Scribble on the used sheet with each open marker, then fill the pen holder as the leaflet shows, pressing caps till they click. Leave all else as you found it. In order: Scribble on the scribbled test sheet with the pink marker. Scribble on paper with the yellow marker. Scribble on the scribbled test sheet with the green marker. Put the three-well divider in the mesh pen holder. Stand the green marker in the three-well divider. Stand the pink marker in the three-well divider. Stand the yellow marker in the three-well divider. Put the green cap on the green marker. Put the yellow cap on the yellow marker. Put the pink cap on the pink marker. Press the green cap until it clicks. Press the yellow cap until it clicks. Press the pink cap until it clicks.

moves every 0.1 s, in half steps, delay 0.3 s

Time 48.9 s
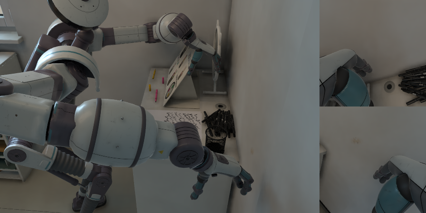C535 R541666389501600500598499521119t521486652i530630654m506630655e408577372 L549656557500600500402500480119t522514652i530370654m506370654e488645653

hold
R500496500 L500496500
R500488500e497500495 L500488500e500510490
R500478500e493496490 L500478500e500512483
R500468500e493488490 L499468498e497502482
R500460500e494480492 L499460498e497490482
R500452500e493474493 L499452498502500499500e499482481
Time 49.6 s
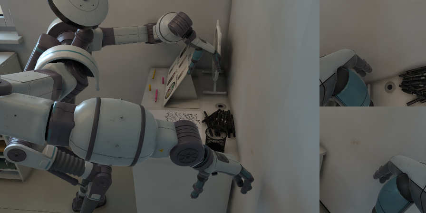C535 R541663389501600500598499521119t521486652i530630654m506630655e408576371 L549654557500600500402500480119t522514652i530370654m506370654e488646651

R500446500e491472494 L500446500e501478480
R500450500e494472495 L500450500e498476487
R500458500e495472493 L500458500e496474491
R500458500e497470495 L500458500e496472491
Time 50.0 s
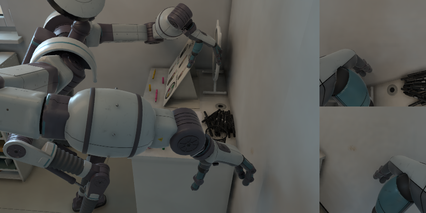C535 R541651389501600500598499521119t521486652i530630654m506630655e406571369 L549641557500600500402500480119t522514652i530370654m506370654e488643647

R500460500500500497500e497470495 L500458500e496470491
R500456500e497468495 L500456500e496470491
R500456500500500500500e498468494 L500456500e494468492
R500454500e499468496 L500452500e496466491
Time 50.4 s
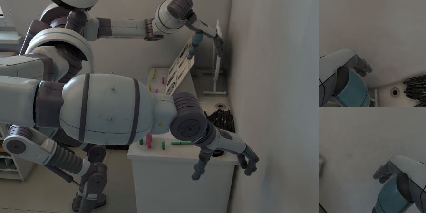C535 R541642389502600500598498521119t521486652i530630654m506630655e405565368 L549632557500600500402500480119t522514652i530370654m506370654e487636645

R500458500e499468496 L500458500e494468492
R500456500e497468495 L500458500500500497500e494468492
R500460500e498470494 L500460500e493468493
R500456500e498468494 L500454500e493464490
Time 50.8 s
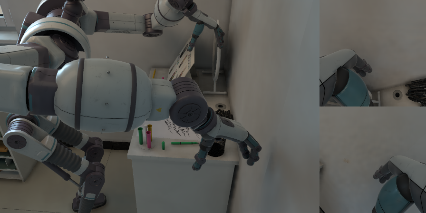C535 R541632389502600500598498521119t521486652i530630654m506630655e405558367 L549622557501600500402501480119t522514652i530370654m506370654e486629643

R500456500e498466494 L500456500e493464490
R500458500e498468494 L500460500e491464491
R500460500e498470494 L500462500e489466491
R500456500e497468492 L500456500e488464489
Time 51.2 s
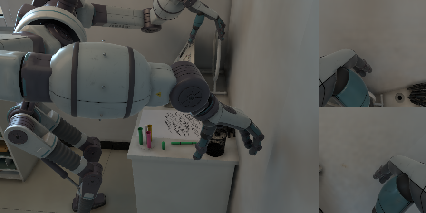C535 R541623389502600500598498521119t521486652i530630654m506630655e404550365 L549613557502600500402502480119t522514652i530370654m506370654e484621641

R500458500e497468492 L499458498e486464488
R500462500e499470491 L500462500e484468487
R500468500e501472492 L500470500e479472488
R500480500e503476490 L500482500498500501500e478480489
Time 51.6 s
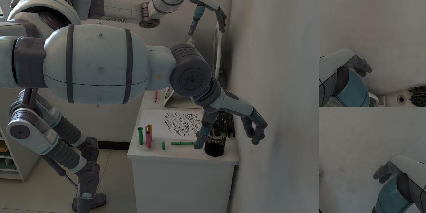C535 R541614389502600500598498521119t521486652i530630654m506630655e404544364 L549604557501600500402501480119t522514652i530370654m506370654e482614639

R500492500e504486495 L502496499500500503500e485498486
R501502502498500501500e506494498 L503506500e495514486
hold
R502496499500500500500
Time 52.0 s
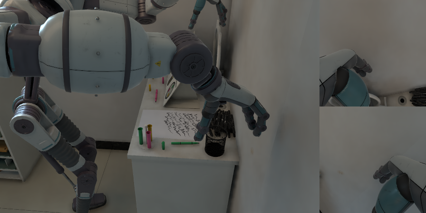C535 R541609389501600500598499521119t521486652i530630654m506630655e405539362 L549600556500600500402500480119t522514652i530370654m506370654e478610636

L497492500
hold
B499500499
B491498496
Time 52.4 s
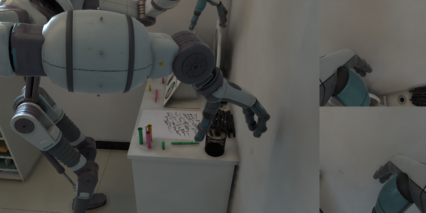C535 R541610389500600500598500521119t521486652i530630654m506630655e405539362 L549601557500600500402500480119t522514652i530370654m506370654e478612635

B478495490
B464492483
B452490477
B445489473
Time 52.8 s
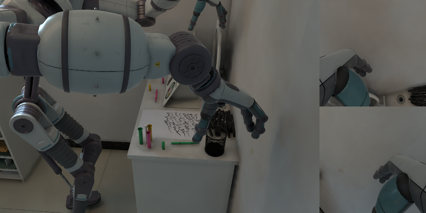C535 R537611386500600499598500520119t521486652i530630654m506630655e399539360 L548602554499600500402499481119t522514652i530370654m506370654e475612632

B442488472
B444489474
L507504505 B450490477
B460492481
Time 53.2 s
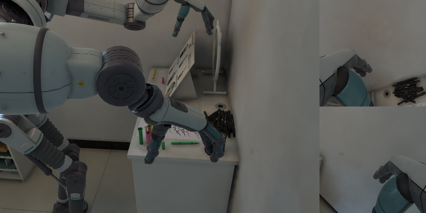C535 R496610361501600500599499511119t521486652i530630654m506630655e364539350 L522600527500600500401500490119t522514652i530370654m506370654e462611615

B473494486
B487497493
hold
hold
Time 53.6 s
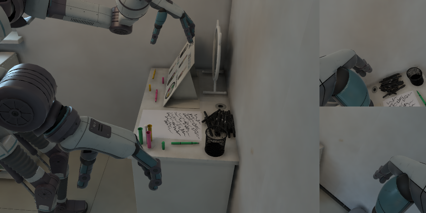C535 R473610349501600500600499506119t521486652i530630654m506630655e336539344 L507600514501600500400501495119t522514652i530370654m506370654e449611603

R510502504
hold
hold
hold
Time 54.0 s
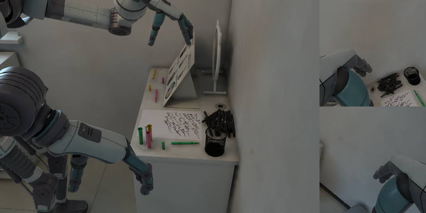C535 R475610350500600500600500506119t521486652i530630654m506630655e336539344 L509601514500600500400500495119t522514652i530370654m506370654e449612602

hold
hold
hold
R500500500
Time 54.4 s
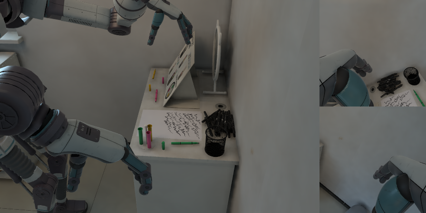C535 R473610349501600500600499506119t521486652i530630654m506630655e335539343 L507600513500600500400500495119t522514652i530370654m506370654e449611602

E511499
E535496
E567493
E600489
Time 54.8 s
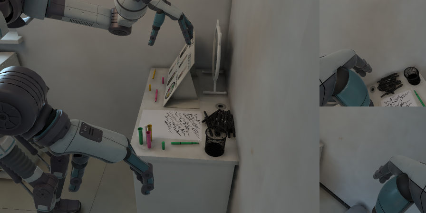C535 R474610349501600500600499506119t521486652i530630654m506630655e335539344 L508600514500600500400500495119t522514652i530370654m506370654e449611602

E625487
E638486
E638486
E624487
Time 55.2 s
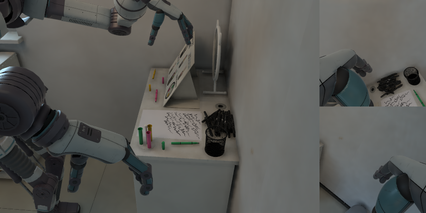C535 R474610349501600500600499506119t521486652i530630654m506630655e335539344 L508601514500600500400500495119t522514652i530370654m506370654e449611602

E599489
E564493
hold
hold
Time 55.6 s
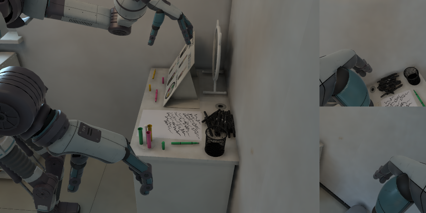C535 R474610349501600500600499506119t521486652i530630654m506630655e335539344 L508601514500600500400500495119t522514652i530370654m506370654e449611602

hold
hold
hold
hold
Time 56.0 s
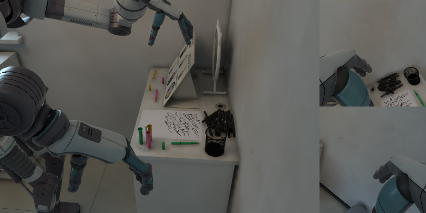C535 R474610349501600500600499506119t521486652i530630654m506630655e335539344 L508601514500600500400500495119t522514652i530370654m506370654e449611602

hold
Li499500500m500503500
Li497500500m500524497
Li494500500m501557479
Li493500499m502568451
Lm502547445
Lm502519461
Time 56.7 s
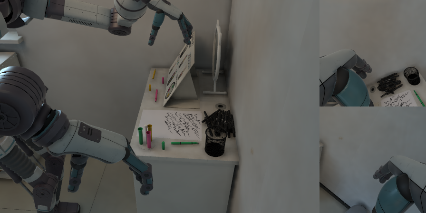C535 R474610349501600500600499506119t521486652i530630654m506630655e335539344 L508601514500600500400500495101t522514652i525371653m506413643e449611602

hold
Lm500501495
hold
Ri499500500m500497500
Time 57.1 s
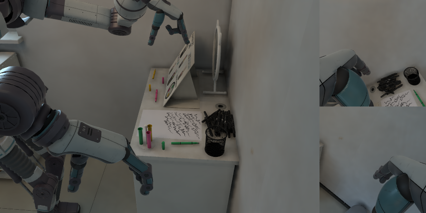C535 R474610349501600500600499506119t521486652i530630654m506630655e335539344 L508601514500600500400500495083t522514652i522374654m508446594e449611602

Ri497500500m500476497
Ri494500500m501442479
Ri493500499m502432450
Rm502453445
Rm502482462
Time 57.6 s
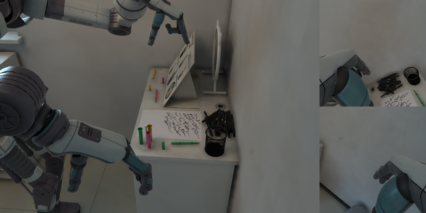C535 R474610349501600500600499506109t521486652i527630653m506601650e335539344 L508601514500600500400500495083t522514652i522374654m508446593e449611602

hold
Rm500499495
Rm500500498
L500502500
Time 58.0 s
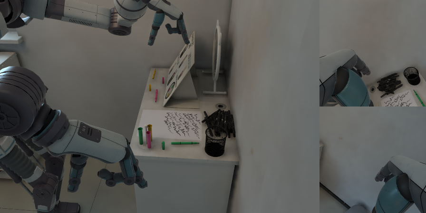C535 R474610349501600500600499506084t521486652i522626654m508555595e335539344 L508601514500600500400500495083t522514652i522374654m508446593e449611602

L499504502
L499510504499502502500
L500516508498504501500
L501520513498504501500e485526508
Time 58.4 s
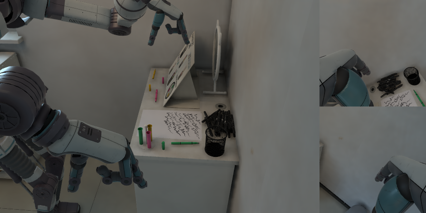C535 R474610349501600500600499506083t521486652i522626654m508555593e335539344 L508601514500600500400500495083t522514652i522374654m508446593e449612602

L499526516497504503500e483532510
L497532518496506505500e480534513
L498538520496508505500e474540517
L497540524495508503500e470544518
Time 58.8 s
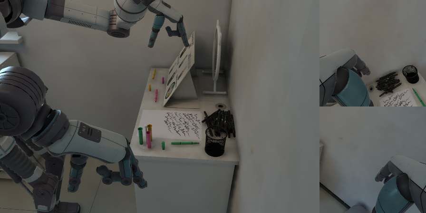C535 R474610349501600500600499506083t521486652i522626654m508555593e335539344 L507606517498600498400498499083t522514652i522374654m508446593e446616604

L494546527495508503500e464548523
L493550531495508503500e460550524
L492552535494510505500e455550525
L489558538494510505500e450552527
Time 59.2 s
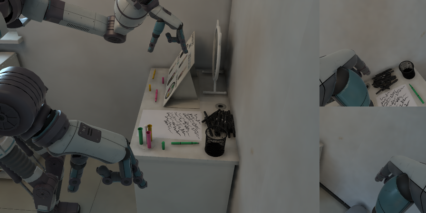C535 R474610349501600500600499506083t521486652i522626654m508555593e335539344 L506616522495600495400495505083t522514652i522374654m508446593e439626608

L488560540495510503500e444554528
L486562542496510501500e440554526
L483562545496508501500e435552529
L480566548496508501500e433550531
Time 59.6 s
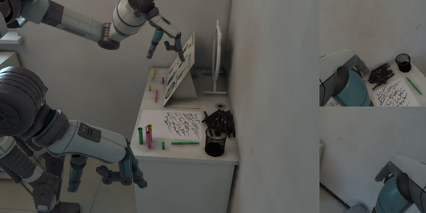C535 R474610349501600500600499506083t521486652i522626654m508555593e335539344 L504627529492599492401493512083t522514652i522374654m508446593e429637614

L477564552498510501500e429546529
L475564551498510499500e427544529
L474562553498508499500e425540530
L470562554498508499500e423538530
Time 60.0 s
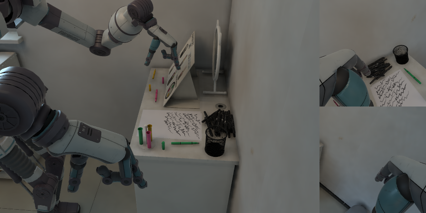C535 R474610349501600500600499506083t521486652i522626654m508555593e335539344 L499642541491599489402493520083t522514652i522374654m508446593e414648621

L469556556501508498500e421530529
L467556555501506496500e421526527
L466552553501506496500e423522528
L465550550503508497500e426520526
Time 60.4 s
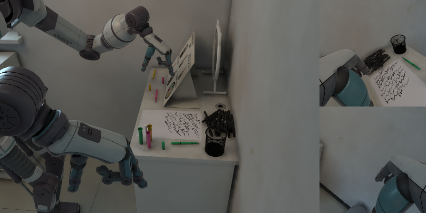C535 R474610349501600500600499506083t521486652i522626654m508555593e335539344 L494654551491599489404494526083t522514652i522374654m508446593e397657627

L467544551505508497500e428512525
L465542548505506497500e431508524
L466538546505506497500e433506524
L467536542505506497500e438504521
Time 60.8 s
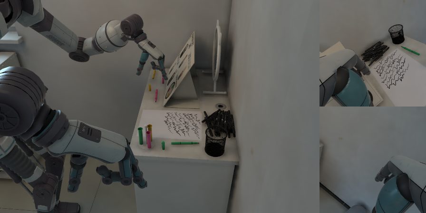C535 R474610349501600500600499506083t521486652i522626654m508555593e335539344 L487665563494599491405497531083t522514652i522374654m508446593e380661633

L470530539506506495500e443502519
L470526537505506497500e447500518
L474522534505504497500e454498516
L479518529505504497500e460496516
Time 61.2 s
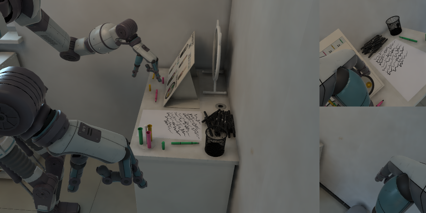C535 R474610349501600500600499506083t521486652i522626654m508555593e335539343 L479673573497600495406499535083t522514652i522374654m508446593e366661638

L481518524503504497500e465496513
L482514520502504499500e470496510
L485510516502502499500e477496508
L490506514502502499500e484496506
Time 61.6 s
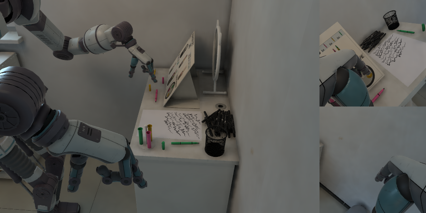C535 R474610349501600500600499506083t521486652i522626654m508555593e335539344 L474677580499600498408500538083t522514652i522374654m508446593e356661641

L493504508
L497502503
hold
hold
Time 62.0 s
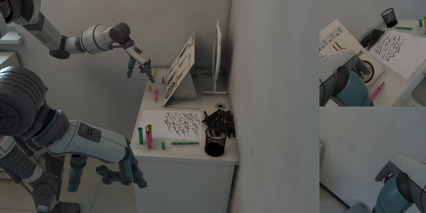C535 R474610349501600500600499506083t521486652i522626654m508555593e335539344 L472679583500600499408500540083t522514652i522374654m508446593e352660643

hold
R506514529502492501500t500502501i499497501 L504506499502498501500t500498501i500503501
R514532560503484503500t500504501i499495500 L507512498502494501500t500494501i500507500
R518544580503480505500t500504501i500495500 L509516496500492500500t500491501i500509500
R521548592505478506500t500506501i500498499 L511514499500492500500t500489501i500510499
